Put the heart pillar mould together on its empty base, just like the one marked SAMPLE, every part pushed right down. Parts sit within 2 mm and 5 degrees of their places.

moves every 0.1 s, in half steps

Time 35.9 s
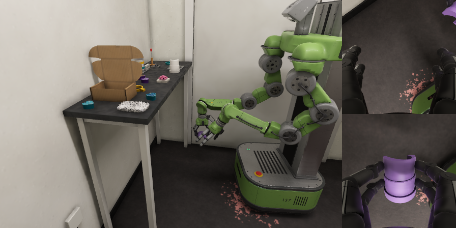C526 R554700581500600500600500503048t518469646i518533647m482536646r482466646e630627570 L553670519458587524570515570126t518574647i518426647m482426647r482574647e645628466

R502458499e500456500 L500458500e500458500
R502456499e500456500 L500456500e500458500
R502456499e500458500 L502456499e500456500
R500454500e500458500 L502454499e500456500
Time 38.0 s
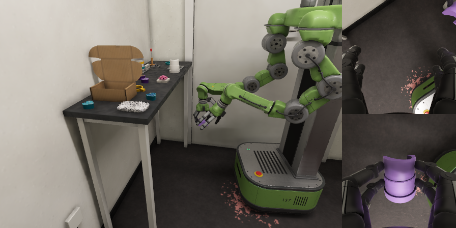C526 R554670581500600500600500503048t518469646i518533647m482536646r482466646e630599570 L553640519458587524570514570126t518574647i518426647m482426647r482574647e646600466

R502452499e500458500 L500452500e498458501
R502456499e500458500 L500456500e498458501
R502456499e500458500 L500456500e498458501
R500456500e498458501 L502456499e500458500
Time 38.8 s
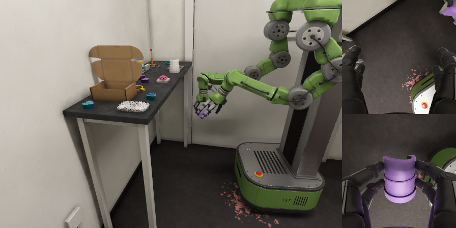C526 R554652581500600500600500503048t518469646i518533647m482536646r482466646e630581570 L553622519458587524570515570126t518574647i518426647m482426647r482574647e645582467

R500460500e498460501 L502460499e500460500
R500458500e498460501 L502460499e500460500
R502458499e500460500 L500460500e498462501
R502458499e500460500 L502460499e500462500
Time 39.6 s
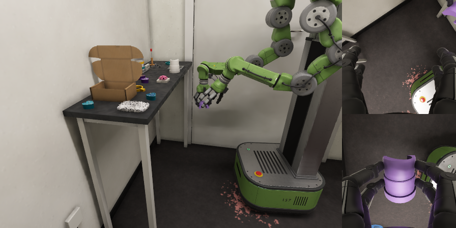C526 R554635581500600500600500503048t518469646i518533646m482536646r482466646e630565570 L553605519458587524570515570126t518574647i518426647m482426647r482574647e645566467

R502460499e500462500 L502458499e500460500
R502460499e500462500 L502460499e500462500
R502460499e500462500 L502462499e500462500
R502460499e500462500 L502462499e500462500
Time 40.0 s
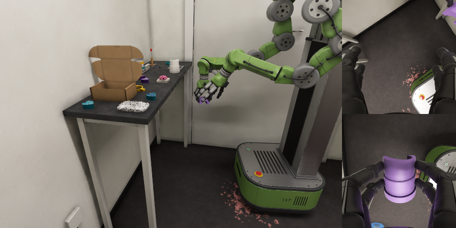C526 R554627581500600500600500503048t518469646i518533646m482536646r482466646e630556570 L553597519458587524570515570126t518574647i518426647m482426647r482574647e645557467

R500462500e498462501 L502462499e500462500
R500464500e498462501 L502464499e500464500
R502462499e500462500 L502462499e498464501
R502458499e500462500 L500460500e498462501
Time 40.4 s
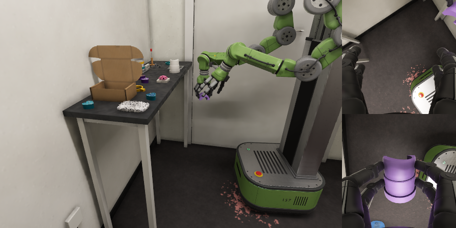C526 R554621581500600500600500503048t518469646i518533646m482536646r482466646e630548570 L553591519458587524570515570126t518574647i518426647m482426647r482574647e646550466

R502458499e500462500 L500460500e498462501
R502462499e498462501 L502462499e500462500
R502462499e498462501 L502462499e500462500
R500460500e498462501 L503460501e500462500
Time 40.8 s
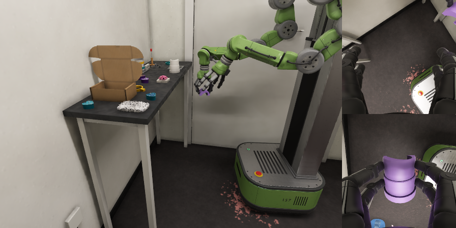C526 R554611581500600500600500503048t518469646i518533646m482536646r482466646e630540570 L553581519458587524570515570126t518574647i518426647m482426647r482574647e645541467

R500460500e498462501 L502462499e500464500
R502462499e500464500 L502464499e500464500
R502466499e500464500 L502466499e500464500
R502472499e498466501 L502472499e500466500
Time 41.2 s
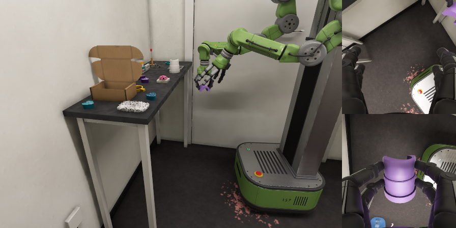C526 R554604581500600500600500503048t518469646i518533646m482536646r482466646e630533570 L553574519458587524570515570126t518574647i518426647m482426647r482574647e646534466

R502480499e498474501 L502480499e500474500
R500488500
Re500496500 Le500496500
hold
hold
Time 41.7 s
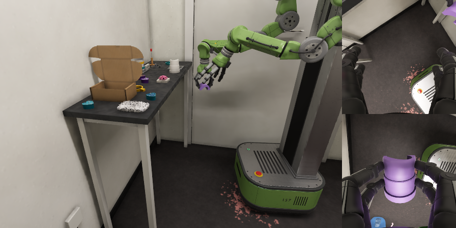C526 R554603581500600500600500503048t518469646i518533646m482536646r482466646e630529570 L553573519458587524570515570126t518574647i518426647m482426647r482574647e646530466

R504496499 L501496497
R506484498 L493490488500498500500
R505466496501500502500 L481482475500494500500
R501440491505496507500 L468470459499490498500
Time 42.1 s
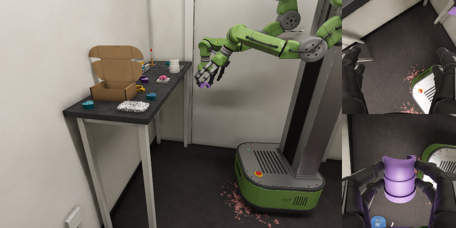C526 R555598581499600500600501503048t518469646i518533646m482536646r482466646e631529570 L550570515457587523568514572126t518574647i518426647m482426647r482574647e645530467

R493422483511492511500 L456462444499486498500
R479412474518486523500 L451456438499480498500
R467414470522482532500 L451456436499478498500
R461422468521480541500 L451456436499478496500
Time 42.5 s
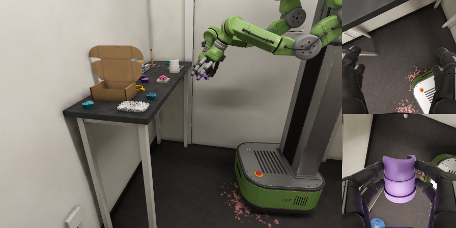C526 R549580576479597512597519515048t518469646i518533646m482536646r482466646e637526567 L539562502456588517558513581126t518574647i518426647m482426647r482574647e639528469

R456432466519480546500 L449456438499476496500
R452440465515478548500 L449456438499476496500
R446442463513476549500 L449456438499476498500
R441442461507474545500 L449456438499476498500
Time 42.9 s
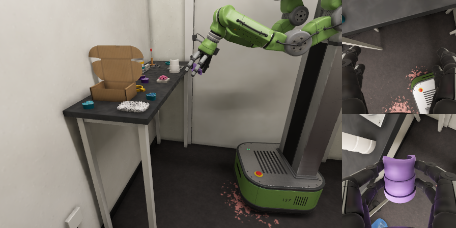C526 R537567568446583516582547533048t518469646i518533646m482536646r482466646e646529566 L528553489456589510544511589126t518574647i518426647m482426647r482574647e629524471

R436444459504472537500 L449456438499476498500
R426446461504472526500 L451456436499478498500
R420452463509474516500 L451458438499480498500
R416454467518478508500 L455460442499482498500
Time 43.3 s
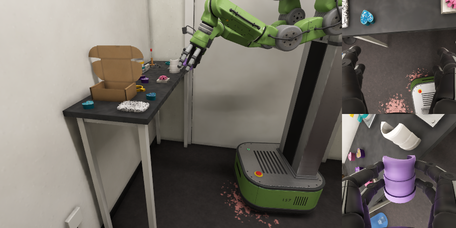C526 R521556560431572508565557550048t518469646i518533646m482536646r482466646e640530565 L518544475457590503529510595126t518574647i518426647m482426647r482574647e617519470

R412460473531482503500 L461466451499486498500
R413466483542490503500 L472474464497490499500
R416472490550496506500 L485482478
R421478497554500511500 L496490489
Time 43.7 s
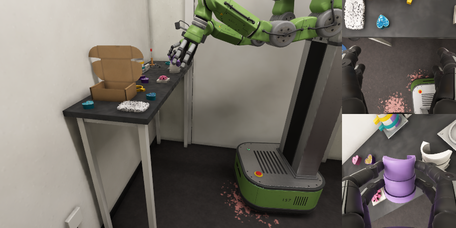C526 R502550557428565525560539570048t518469646i518533646m482536646r482466646e623525560 L512540468458591500524511596126t518574647i518426647m482426647r482574647e609514468

R425484502555502513500
R429492507555504514500 L503498501
R427498512554504517500
R421512519552504518500
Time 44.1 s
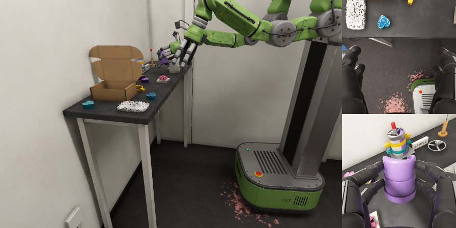C526 R486548559423542549559516579048t518469646i518533646m482536646r482466646e610523553 L512540468458591500524511596126t518574647i518426647m482426647r482574647e609514468

R422528520551504519500
R440548517543502515500
R463558510530500510500
R485550506515498505500
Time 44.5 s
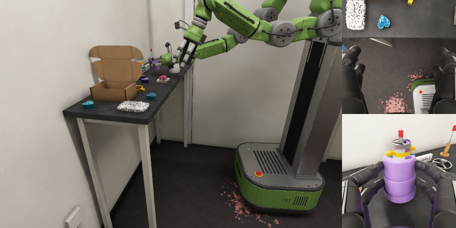C526 R474558562421520558560500580048t518469646i518533646m482536646r482466646e594519548 L512540468458591500524511596126t518574647i518426647m482426647r482574647e609514468

R500532504
R506518504500500500500
hold
hold
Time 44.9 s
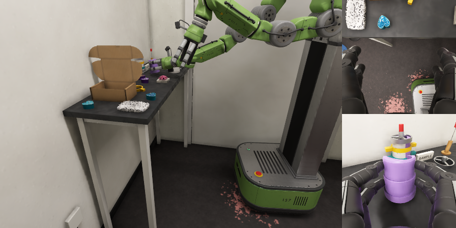C526 R474561562421520558560500580048t518469646i518533646m482536646r482466646e591518547 L512540468458591500524511596126t518574647i518426647m482426647r482574647e609514468

hold
hold
hold
R506496504 L503496503
hold
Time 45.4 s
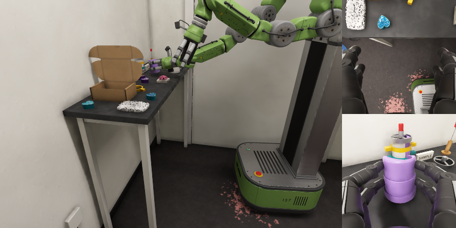C526 R474561563421520558560500580048t518469646i518533646m482536646r482466646e592518547 L512540468458591500524511596126t518574647i518426647m482426647r482574647e609514468

R506496504
hold
L503498501
hold
R504500500
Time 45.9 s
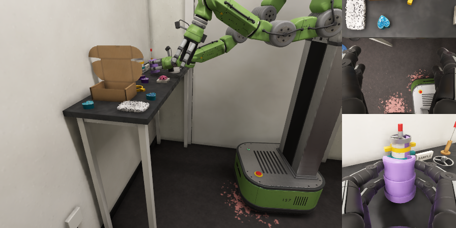C526 R474561563421520558560500580048t518469646i518533646m482536646r482466646e592518547 L512539468458591500524511596126t518574647i518426647m482426647r482574647e609514468

R504504500
R503508501
R503508501e483484496
R503508501
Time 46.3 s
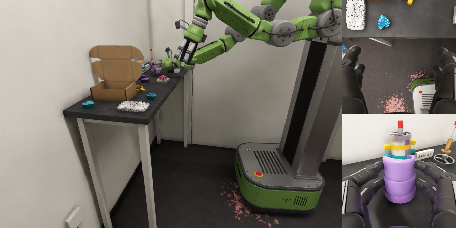C526 R475563563421520558560500580048t518469646i518533646m482536646r482466646e591517547 L512539468458591500524511596126t518574647i518426647m482426647r482574647e609514468

R503508501
hold
hold
R504498500
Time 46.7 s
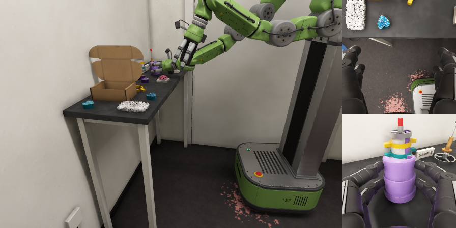C526 R474565563421520558560500580048t518469646i518533646m482536646r482466646e589516546 L512540468458591500524511596126t518574647i518426647m482426647r482574647e609514468

hold
hold
R503496503t500510498i500483496m500484497r500516497
R503494503t500501500i500498500m500498500r500502500
Rt500499500i500501500m500501500r500499500
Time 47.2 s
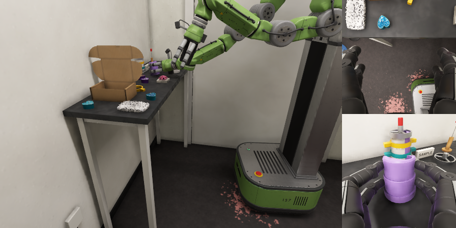C526 R474565563421520558560500580050t518468647i518534647m482536647r482465647e589516546 L512540468458591500524511596126t518574647i518426647m482426647r482574647e609514468

Rt500499500i500501500m500501500r500499500
Rt500499500i500501500m500501500r500499500
R504496500t500498500i500502500m500502500r500498500
Rt500491500i500507500m500508500r500493500
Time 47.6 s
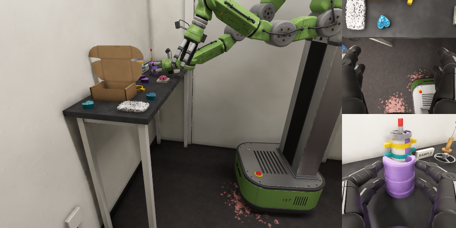C526 R474564563421520558560500580054t518466647i518536647m482538647r482464647e589516546 L512539468458591500524511596126t518574647i518426647m482426647r482574647e609514468

Rt500486500i500512500m500513500r500488500
Ri500511500m500510500
Rm500504500
R504496500t500504500i500496500m500497500r500503500
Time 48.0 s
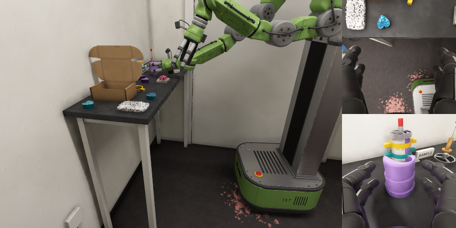C526 R474564563421520558560500580079t518452647i518547647m482549647r482453647e589516546 L512539468458591500524511596126t518574647i518426647m482426647r482574647e609514468

R511490496t500511500i500489500m500491500r500510500
R520482490498498501500t500512500i500488500m500489500r500512500
R532470483493496503500t500511500i500488500m500488500r500512500
R540458477484498504500t500512500i500488500m500488500r500512500
